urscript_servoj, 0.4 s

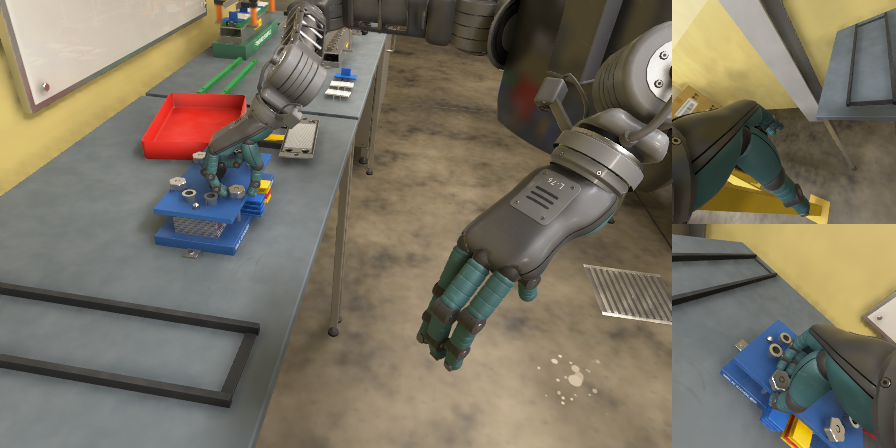R joints 87 65 -96 122 48 -83 92, 515 -291 83, -1 1 -100, 86 -51 -1, 34, tips 15 21 125, 23 68 124, 7 71 124, -10 40 66. L joints 59 56 -39 126 57 -98 51, 497 234 229, 0 0 -100, -100 0 0, 96, tips 15 12 123, 21 -106 124, 4 -106 125, -12 -107 122. Torso joints 261. Base. Camera 792 433 533, -46 -69 -56, -85 53 5
servoj([1.5237, 1.1343, -1.6803, 2.1279, 0.8345, -1.4490, 1.6120]) # right
rq_move(166) # right
set_thumb([0.015, 0.021, 0.125]) # right
set_index([0.023, 0.068, 0.124]) # right
set_middle([0.007, 0.071, 0.124]) # right
set_ring([-0.010, 0.040, 0.066]) # right
servoj([1.0284, 0.9811, -0.6861, 2.1974, 1.0003, -1.7121, 0.8958]) # left
rq_move(0) # left
set_thumb([0.015, 0.012, 0.123]) # left
set_index([0.021, -0.106, 0.124]) # left
set_middle([0.004, -0.106, 0.125]) # left
set_ring([-0.012, -0.107, 0.122]) # left
set_torso([0.261])
set_base([0.000, 0.000, 0.0000])

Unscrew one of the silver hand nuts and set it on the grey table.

servoj([1.5177, 1.1320, -1.6852, 2.1262, 0.8348, -1.4460, 1.6149]) # right
rq_move(190) # right
set_thumb([0.015, 0.024, 0.124]) # right
set_index([0.023, 0.062, 0.125]) # right
set_middle([0.007, 0.065, 0.125]) # right
servoj([1.0277, 0.9844, -0.6840, 2.1996, 1.0034, -1.7128, 0.8953]) # left
set_base([0.000, 0.000, 0.0001])
